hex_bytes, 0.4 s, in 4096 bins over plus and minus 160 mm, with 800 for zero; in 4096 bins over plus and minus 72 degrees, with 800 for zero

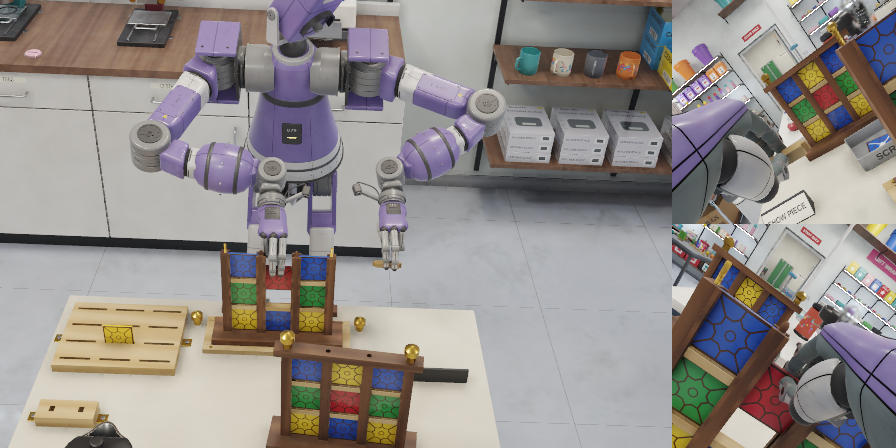R -77 1170 1464, 2 89 -45, 5 -45 -89, 0, tips 21 65 112, 21 77 126, 3 76 126, -10 38 59. L 171 1184 1519, 2 87 -50, -3 50 87, 12, tips 20 -64 111, 21 -85 125, 4 -97 125, -10 -38 59. Base. Camera 1367, 3 58 81, 100 -5 0

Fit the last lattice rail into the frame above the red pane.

80070D9D8800800800FFF80080080080080080080080080080080080085C56C4AD7FF824824FFF800800800800800800800800800800800800800800800
